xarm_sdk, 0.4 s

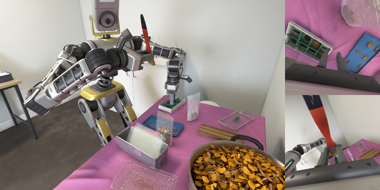R 443 -119 396, 6 100 -7, 96 -8 -25, 25. L 400 144 80, 0 0 -100, 37 -93 0, 26. Base. Camera 845 -591 520, -62 66 -42, 74 67 -4
right.set_servo_cartesian([443.4, -118.5, 396.3, -105.7, -74.7, 11.7])
right.set_gripper_position(192)
left.set_servo_cartesian([399.6, 143.5, 80.0, 179.9, 0.2, 21.7])
left.set_gripper_position(203)
base.move(0.0, 0.0, 0.0)

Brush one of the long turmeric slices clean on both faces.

right.set_servo_cartesian([443.4, -118.7, 396.4, -105.6, -74.8, 11.6])
right.set_gripper_position(117)
left.set_servo_cartesian([432.3, 60.5, 76.1, 180.1, 0.3, 45.2])
base.move(0.1, 0.0, 0.0)
